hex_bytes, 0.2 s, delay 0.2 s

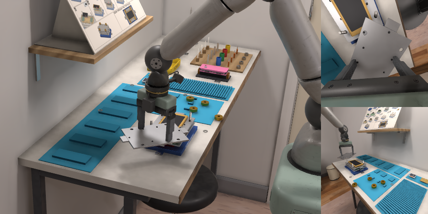R 21 739 1383, 0 100 0, 77 0 -63, 95. Camera 839, 2 43 90, 100 -5 0

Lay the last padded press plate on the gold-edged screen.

9467C97F08007FE6312CB
